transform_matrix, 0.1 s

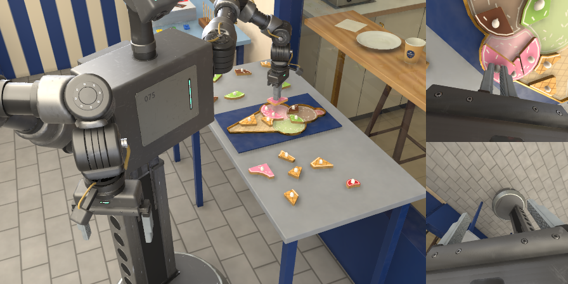R 409 -380 1285, 0 0 -100, -77 -64 0, 110. L -11 702 919, 0 -1 -100, 19 -98 1, 13. Base. Camera 957 -664 1945, -56 56 -61, 72 69 -3
right matrix: 0.637 -0.771 0.001 0.409 -0.771 -0.637 -0.002 -0.380 0.002 0.001 -1.000 1.285; gripper: 0.110
left matrix: 0.981 0.193 0.000 -0.011 0.193 -0.981 -0.008 0.702 -0.001 0.008 -1.000 0.919; gripper: 0.013
base: 0.000 0.000 0.000

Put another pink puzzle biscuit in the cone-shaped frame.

right matrix: 0.637 -0.771 0.001 0.410 -0.771 -0.637 -0.002 -0.380 0.002 0.001 -1.000 1.285
left matrix: 0.990 0.141 -0.006 -0.022 0.141 -0.990 -0.001 0.704 -0.006 0.000 -1.000 0.914; gripper: 0.012
